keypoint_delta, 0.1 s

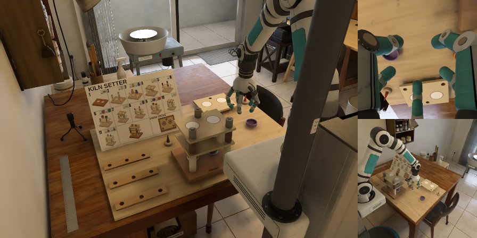R 259 681 1070, 0 100 0, -73 0 68, 74, tips 0 -45 147, 43 -14 147, 27 37 147, -26 36 146, -42 -14 147. Base. Camera 860, -2 57 82, 100 4 0

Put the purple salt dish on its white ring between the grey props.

R531533534505500499499500505t500500500i500500500m500500500r500500500l499500500 B500500500
